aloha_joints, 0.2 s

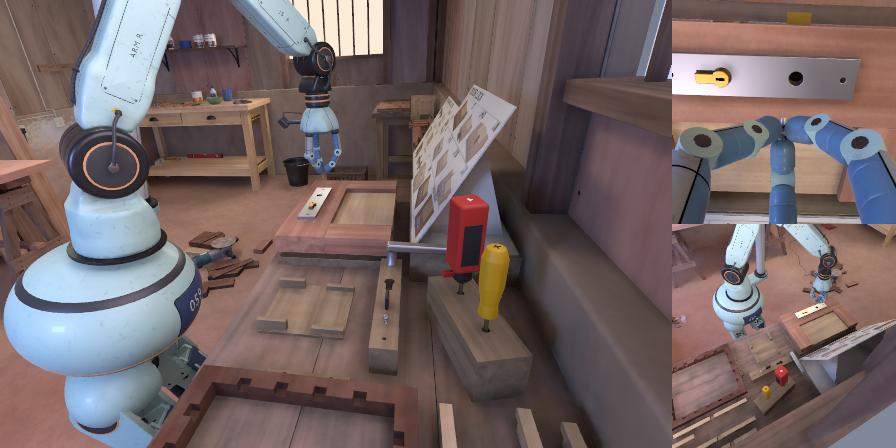R joints -36 16 109 -7 49 -7, 357 257 160, 0 -1 -100, 69 73 0, 5, tips 0 -11 146, 8 5 146, -10 5 146. Torso joints 273. Base. Camera 333 -657 417, 5 91 -42, 100 -8 -6
[-0.622, 0.276, 1.898, -0.115, 0.860, -0.121, 0.03, 0.000, -0.011, 0.146, 0.008, 0.005, 0.146, -0.010, 0.005, 0.146, 0.273, 0.000, 0.000, 0.000]

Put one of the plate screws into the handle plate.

[-0.675, 0.318, 1.834, -0.110, 0.883, -0.056, 0.00, 0.000, -0.006, 0.144, 0.002, 0.001, 0.142, -0.005, 0.001, 0.143, 0.273, 0.000, 0.000, 0.000]
